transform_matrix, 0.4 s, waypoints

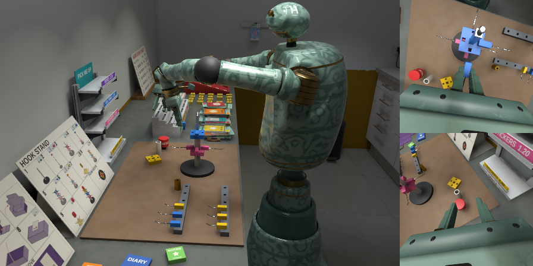R 621 -226 996, 23 67 -71, 95 -32 0, 45. L 489 38 1026, -25 1 -97, -1 100 1, 13. Base. Camera 327 1412 1549, 5 -92 -38, -100 -6 0
right matrix: 0.229 0.947 0.225 0.621 0.667 -0.321 0.672 -0.226 0.709 -0.004 -0.705 0.996; gripper: 0.045
left matrix: -0.969 -0.013 -0.247 0.489 -0.015 1.000 0.005 0.038 0.247 0.009 -0.969 1.026; gripper: 0.013
base: 0.000 0.000 0.000

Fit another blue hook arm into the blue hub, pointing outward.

left matrix: -0.968 -0.013 -0.250 0.463 -0.012 1.000 -0.005 0.038 0.250 -0.002 -0.968 1.024; gripper: 0.000
